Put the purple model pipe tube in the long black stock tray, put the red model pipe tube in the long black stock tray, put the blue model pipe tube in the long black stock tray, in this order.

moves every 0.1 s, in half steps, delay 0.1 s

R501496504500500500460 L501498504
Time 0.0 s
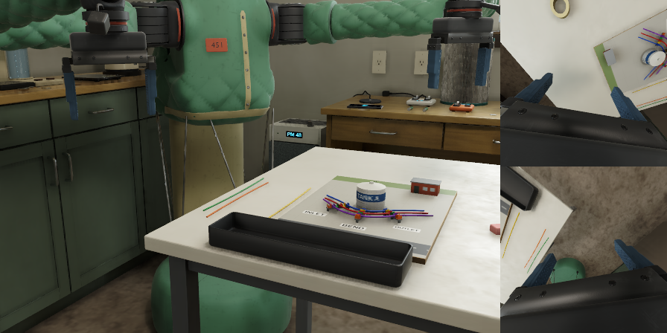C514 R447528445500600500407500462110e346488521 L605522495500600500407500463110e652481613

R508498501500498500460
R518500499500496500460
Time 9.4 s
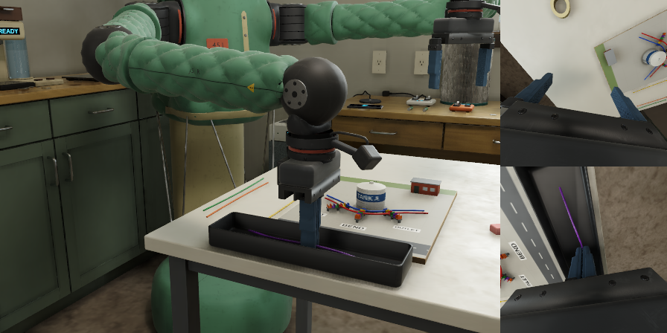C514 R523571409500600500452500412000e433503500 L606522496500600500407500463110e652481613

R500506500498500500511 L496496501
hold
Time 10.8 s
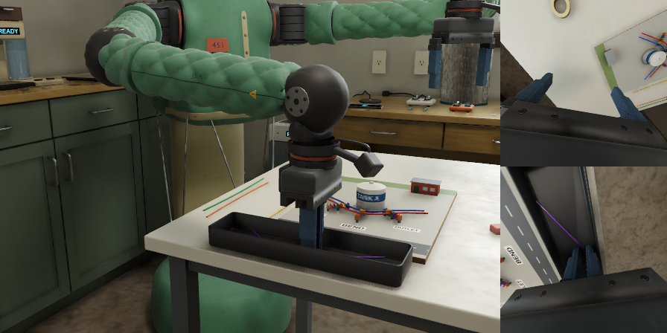C514 R523572409500600499452499412012e434504500 L606522496500600500407500463110e652481613

hold
R498486502
R499472504502500500500
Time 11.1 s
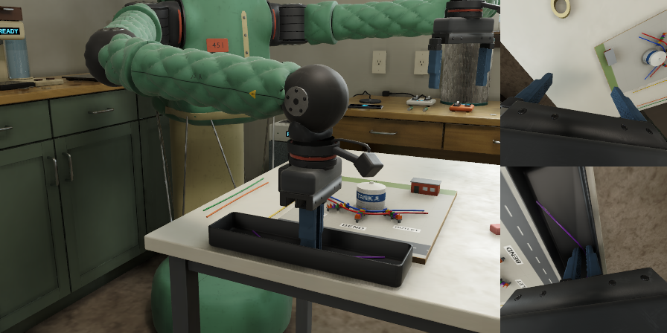C514 R523571409500600499452499412012e434503500 L606522496500600500407500463110e652481613

R504452510504496497500
R513440518508490497500
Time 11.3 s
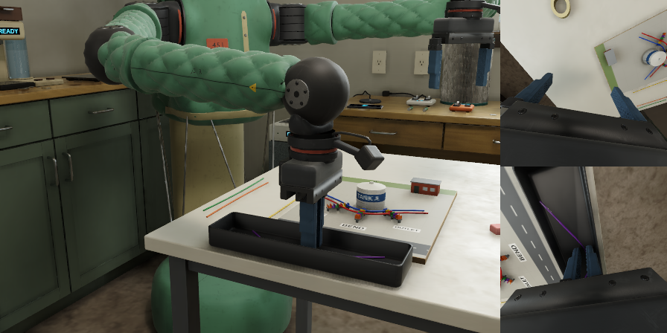C514 R524567409500600501453501412012e433502499 L606522496500600500407500463110e653481613

R528438532511482494500e541480503 L496496501
R542450548517476493500
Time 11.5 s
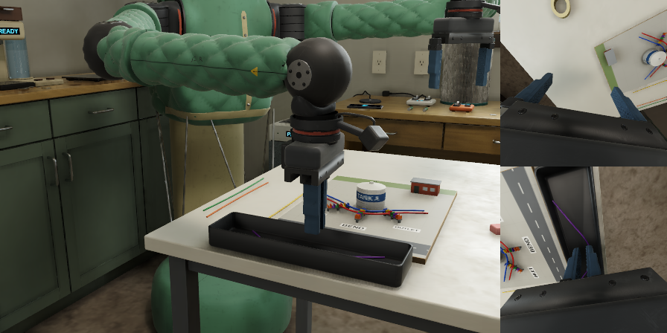C514 R527561412502600505458505409012e434499499 L606522496500600500407500463110e652481613

R552464556521472492500
R557482560523472492500
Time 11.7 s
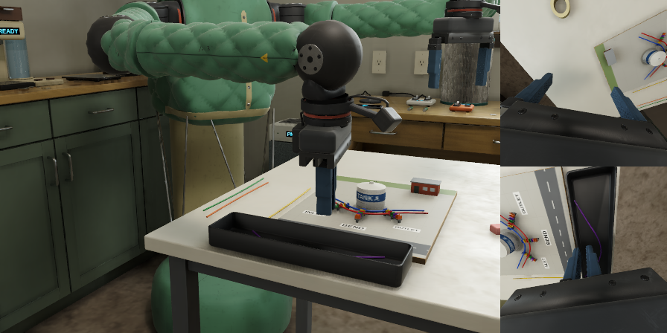C514 R532556418504599512468513406012e437498499 L605522496500600500407500463110e652481613

R559494563523470492500
R557500563523470494500
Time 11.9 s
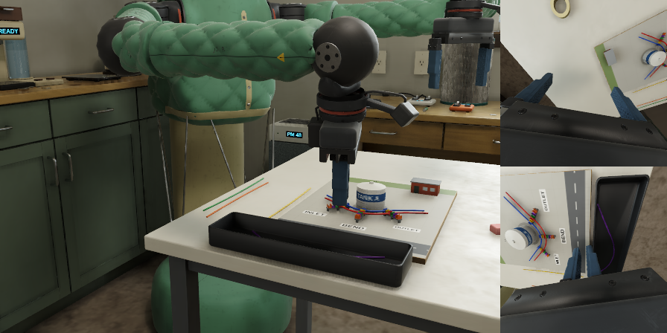C514 R538556424505598521478521405012e443499500 L606522496500600500407500463110e652481613

R555506564522470496500
R549510561520476499500e593512523
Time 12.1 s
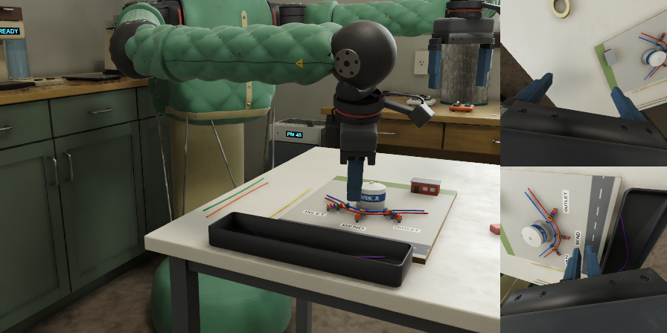C514 R545557430503596529489529405012e449501502 L605522496500600500407500463110e652481613

R536514549514484500500
R525514538508488499500
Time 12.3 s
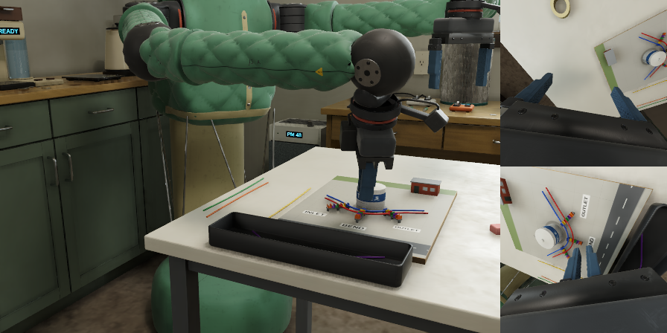C514 R549558435501594535495535406012e454501503 L606522496500600500407500463110e652481613

R514512526
R507508515
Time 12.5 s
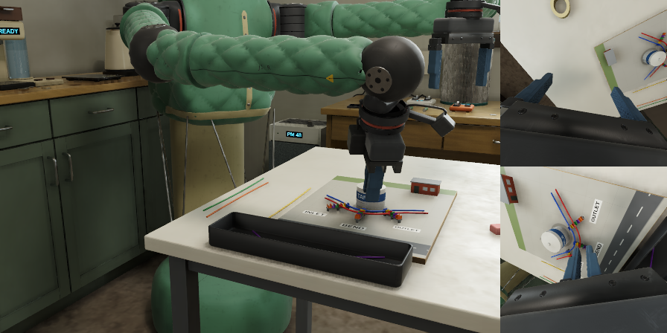C514 R551560438501593536498536407012e455503503 L606522496500600500407500463110e652481613

R501502508
hold
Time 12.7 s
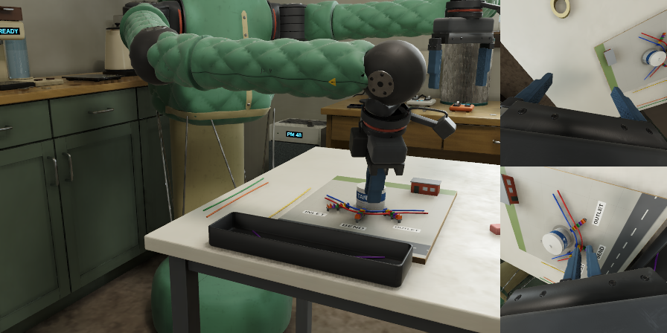C514 R552561439501593536498536407012e455504503 L606522496500600500407500463110e652481613

hold
R498496502
hold
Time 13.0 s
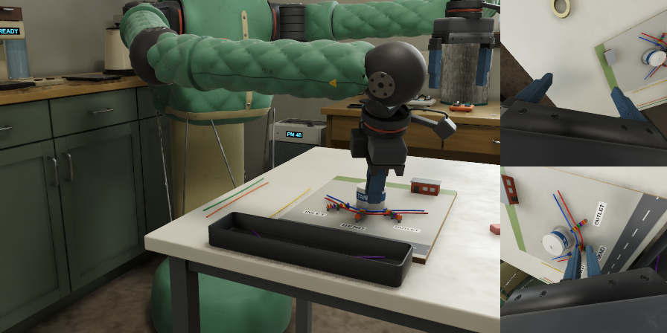C514 R552561439501593536498536407012e455504503 L606522496500600500407500463110e652481613

hold
R501504506
R508512509
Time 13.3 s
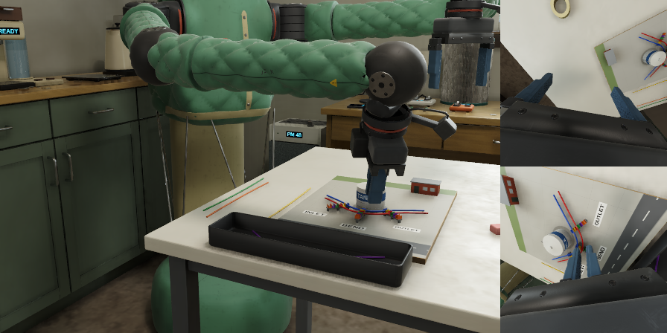C514 R552561439501593536498536407012e455504503 L606522496500600500407500463110e652481613

R510522512
R511528514
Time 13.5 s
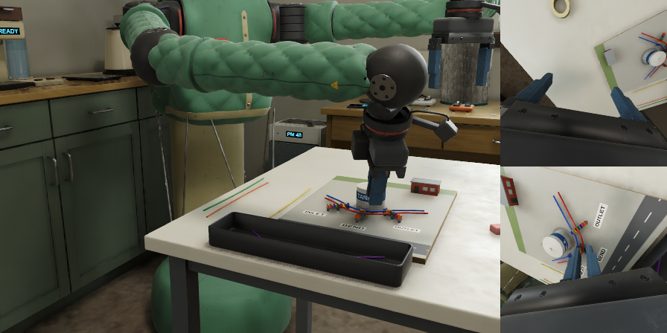C514 R553563440501593536498536407012e456505504 L605522496500600500407500463110e652481613

R507530515
R502524512
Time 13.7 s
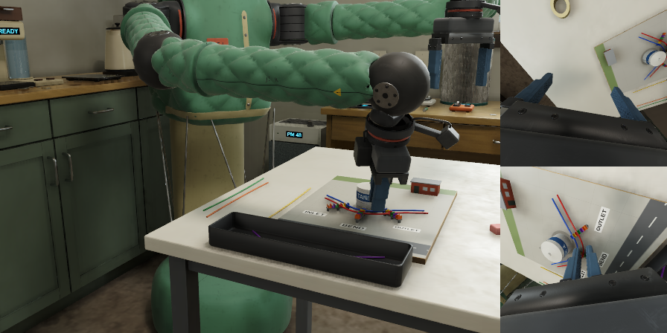C514 R555568442501593536498536407012e456507504 L606522496500600500407500463110e652481613

R499514508
R497508507
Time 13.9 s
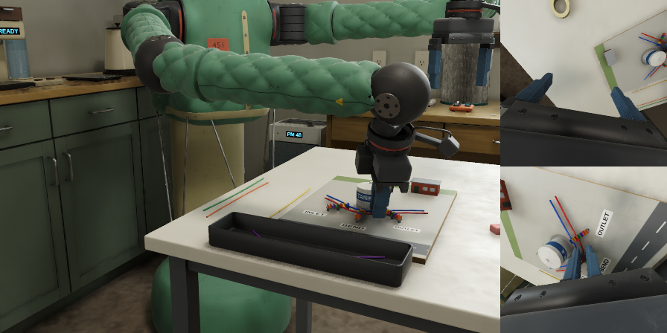C514 R555569442501593536498536407012e456508504 L605522496500600500407500463110e652481613

hold
R496500503
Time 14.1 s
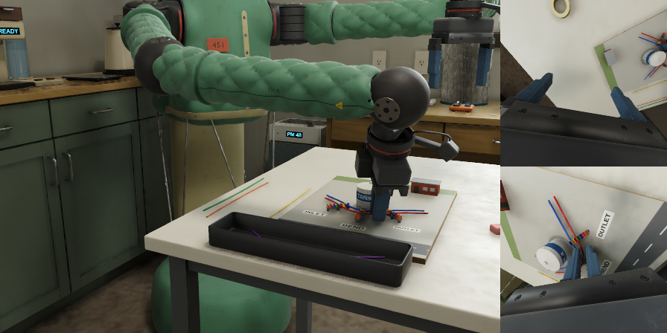C514 R555570442501593536498536407012e456509504 L606522496500600500407500463110e652481613

R498498502500500500497
hold
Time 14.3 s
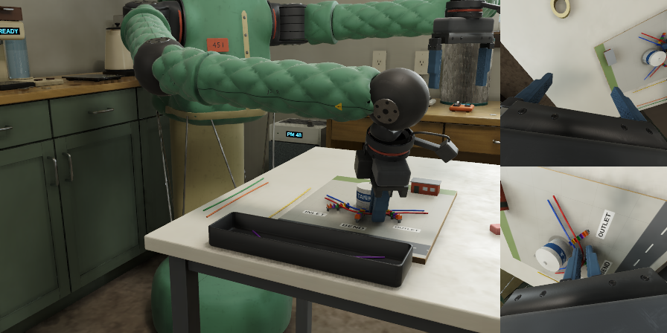C514 R555570442501593536498536407012e456509504 L606522496500600500407500463110e652481613

hold
R496496503500500500497
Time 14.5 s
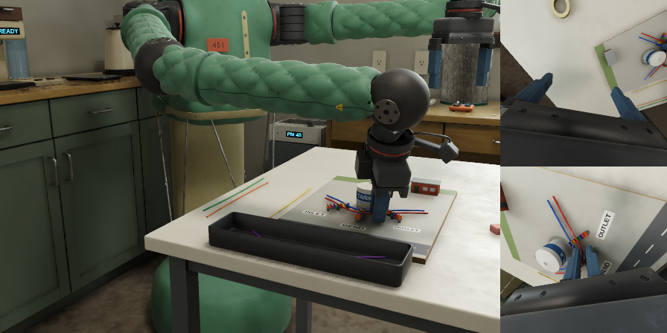C514 R555570442501593536498536407007e456509504 L606522496500600500407500463110e652481613

hold
R496496503500500500497
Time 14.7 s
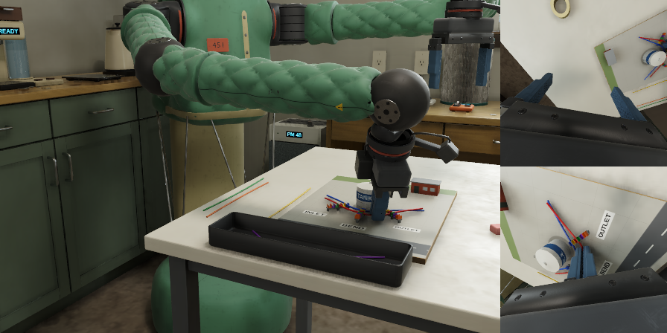C514 R555570443501593536498536407002e456509504 L606522496500600500407500463110e652481613

hold
hold
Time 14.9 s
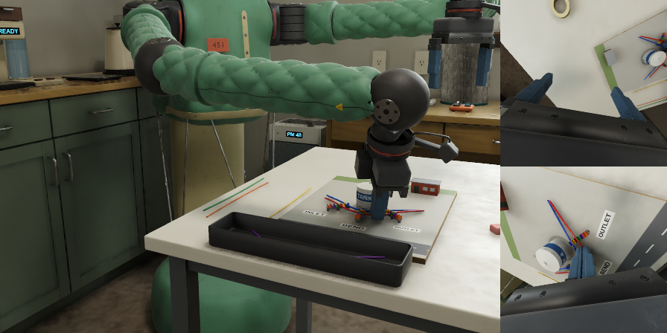C514 R555570443500593536498536407000e456509504 L606522496500600500407500463110e652481613

R498498502
hold
hold
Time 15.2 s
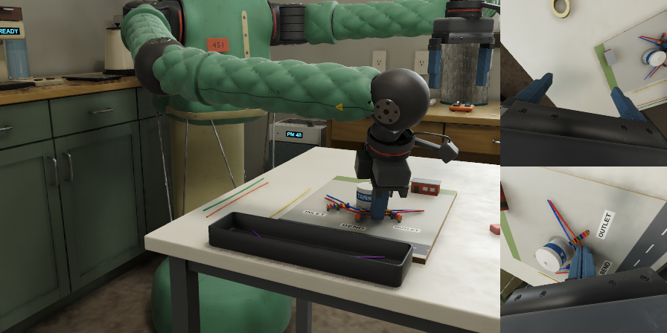C514 R555570443500593536498536407000e456509505 L606522496500600500407500463110e652481613

hold
R496492503
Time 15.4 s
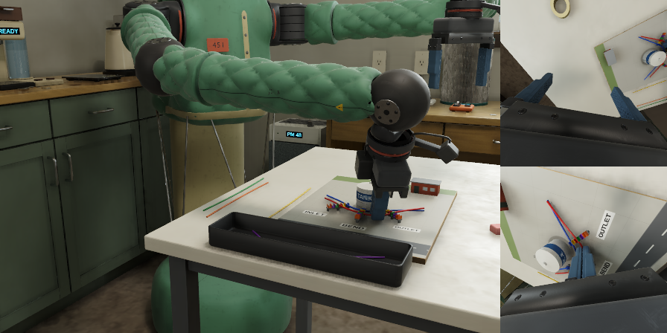C514 R555570443500593536498536407000e456509505 L605522496500600500407500463110e652481613

R496484503
R496470503
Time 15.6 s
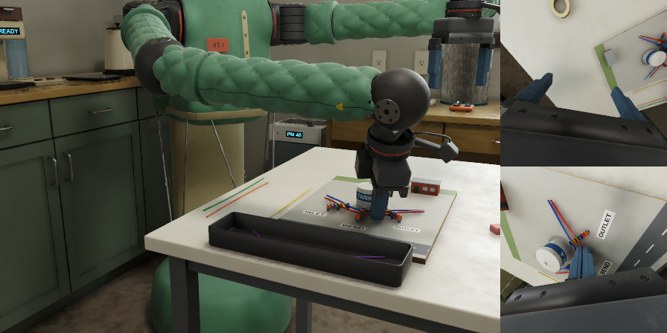C514 R555569443500593536498536407000e456509504 L606522496500600500407500463110e652481613

R498456502498502498500e521480503
R496434501494508499500e504468497
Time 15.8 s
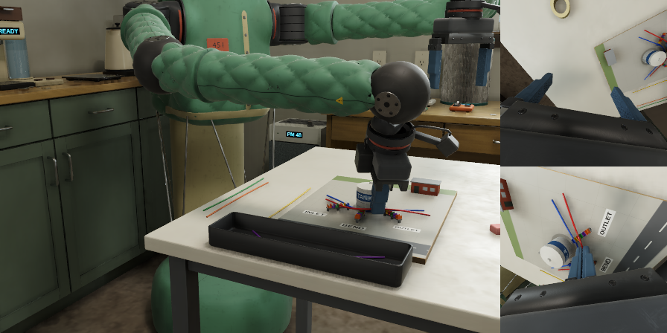C514 R555564443501594535497535406000e455507504 L606522496500600500407500463110e652481613

R491412495488516500500
R478400489484522503500
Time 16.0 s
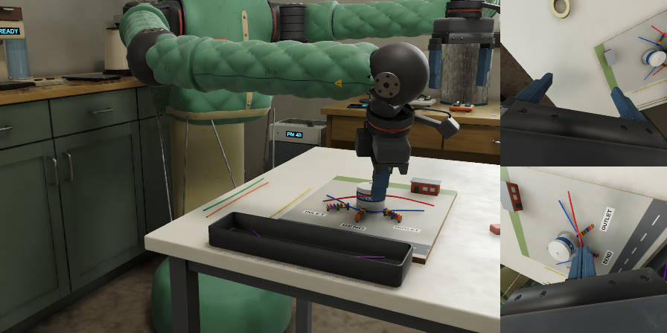C514 R554557442503595532492532405000e451502502 L606522496500600500407500463110e652481613

R464400482480526503500
R442420467478528504500e453458488
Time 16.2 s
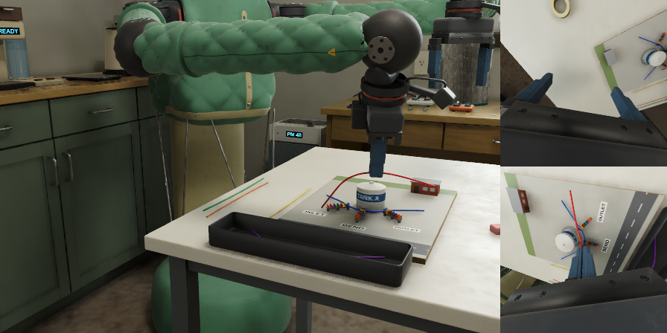C514 R551547440504597524483525405000e444497500 L605522496500600500407500463110e652481613

R421442454478530504500
R405464443479530506500
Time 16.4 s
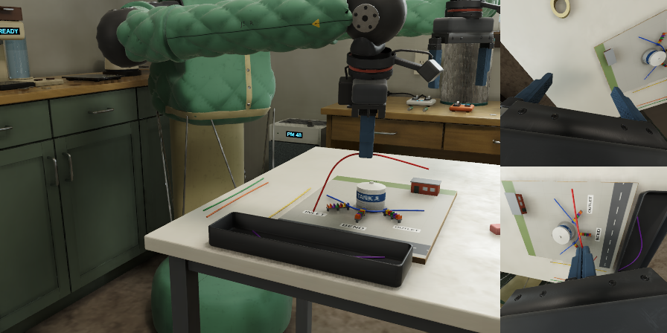C514 R543540435505599516472516405000e435492499 L605522496500600500407500463110e652481613

R403482443481528507500
R410492446483524507500e455492499
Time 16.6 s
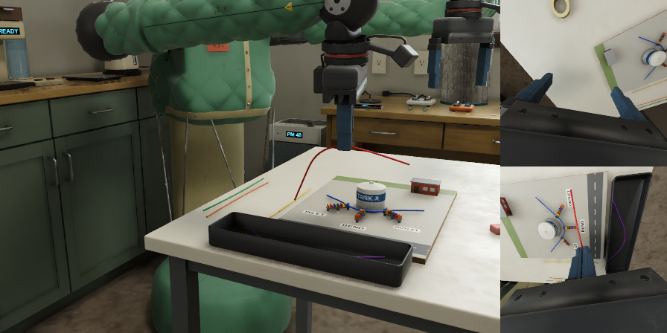C514 R531538427503600506460507409000e427491498 L605522496500600500407500462110e652481613

R421494452485520507500
R433494463490514504500
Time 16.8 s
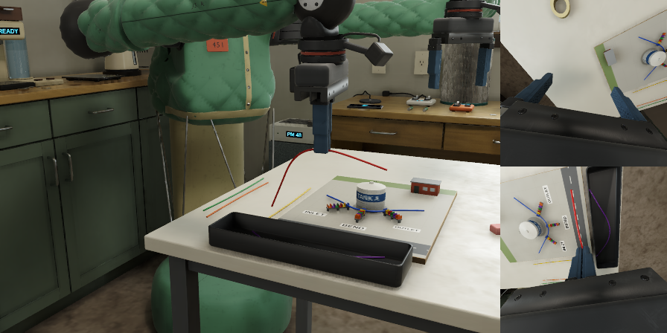C514 R525538424501600502455503411000e421489498 L605522496500600500407500463110e652481613

R446496470494508503500
R464498482 L498496502
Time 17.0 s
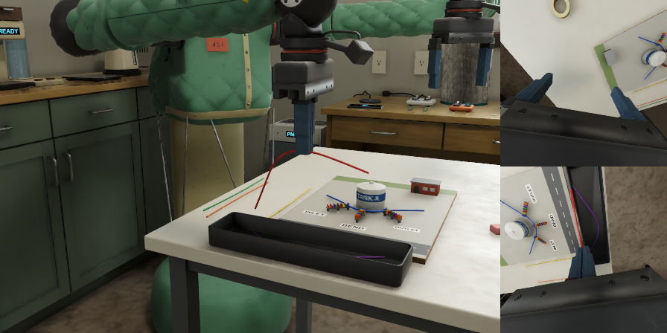C514 R519538420501600500452500412000e418489498 L605522496500600500407500463110e652481613

R478498489
R489498496
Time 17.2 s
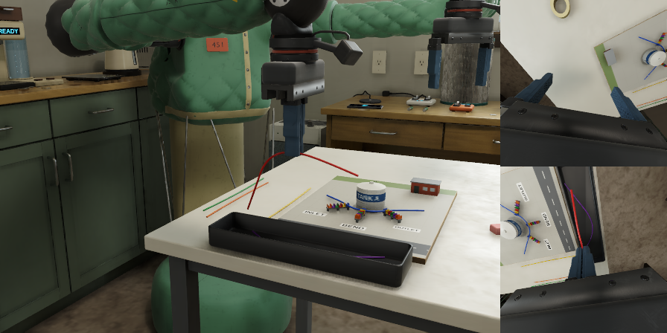C514 R517538419500600500452500412000e417489498 L605522496500600500407500463110e652481613

hold
R498496502
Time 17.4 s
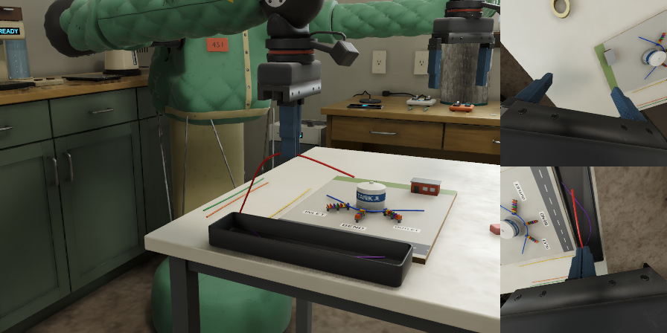C514 R516538419500600500452500412000e417489498 L605522496500600500407500463110e652481613

hold
hold
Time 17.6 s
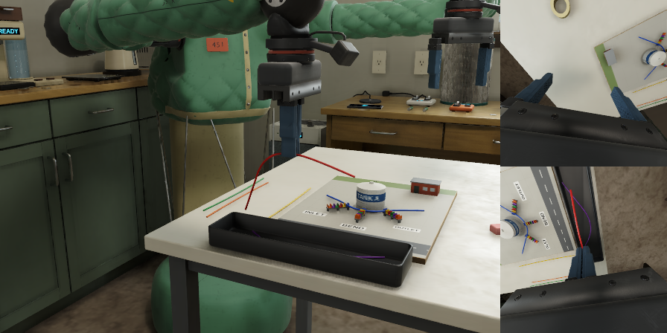C514 R516538419500600500452500412000e416489498 L606522496500600500407500463110e652481613

L498498500
hold
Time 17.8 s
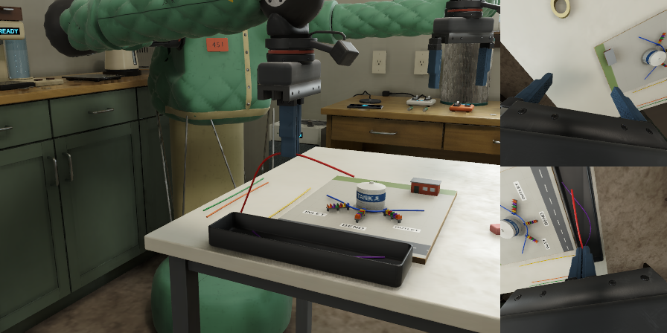C514 R516538419500600500452500412000e416489498 L606522496500600500407500463110e652481613

hold
hold
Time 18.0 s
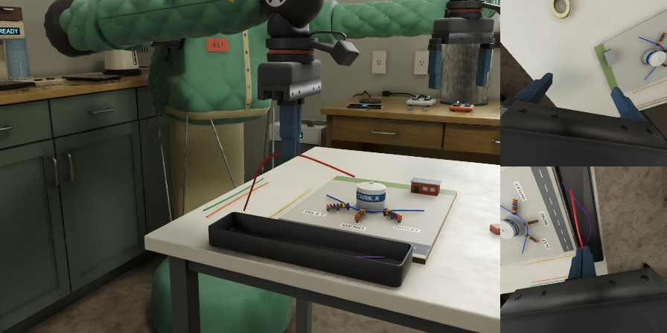C514 R517538419500600500452500412000e416489498 L606522496500600500407500463110e652481613

hold
hold
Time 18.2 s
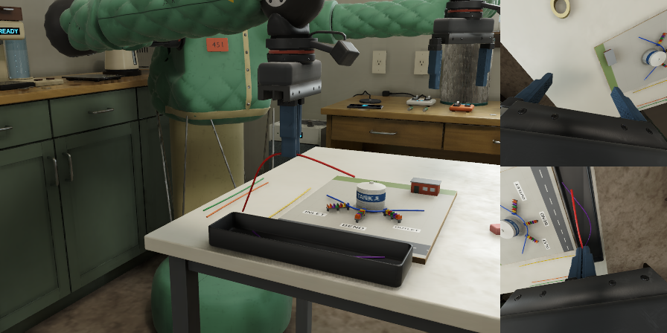C514 R517538419500600500452500412000e416489498 L606522496500600500407500463110e652481613

hold
hold
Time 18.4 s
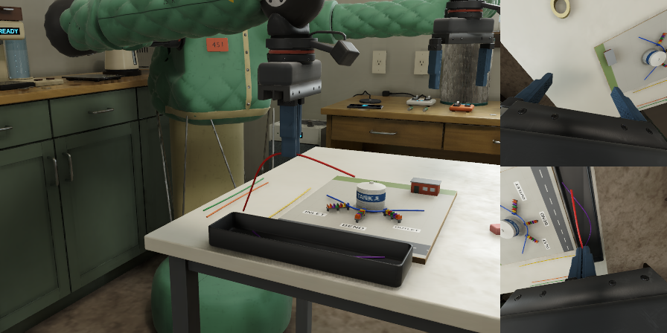C514 R517538419500600500452500412000e416489498 L606522496500600500407500463110e652481613

R498498502
R498508500
